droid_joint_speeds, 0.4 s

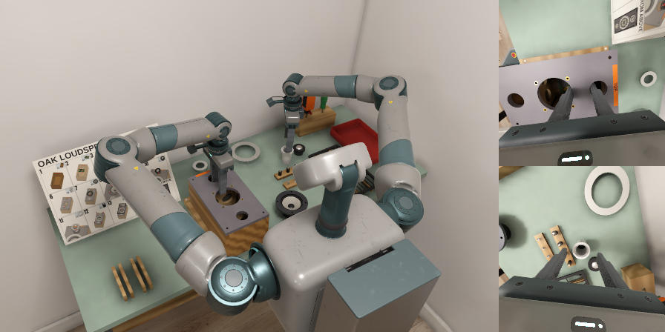R joints 108 39 -119 82 -73 75 -26, 692 -315 907, 0 0 -100, 89 -46 -1, 75. L joints 107 21 -105 104 -77 78 -8, 564 46 937, 0 0 -100, 100 5 0, 42. Torso joints 635. Base. Camera -396 460 1990, 64 -36 -68, -47 -88 2

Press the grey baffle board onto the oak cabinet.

[0.01, 0.01, 0.00, 0.02, -0.01, 0.00, 0.01, 0.42, 0.01, 0.00, 0.01, 0.01, 0.00, 0.00, 0.02, 0.75, 0.002, 0.000, 0.000, 0.000]
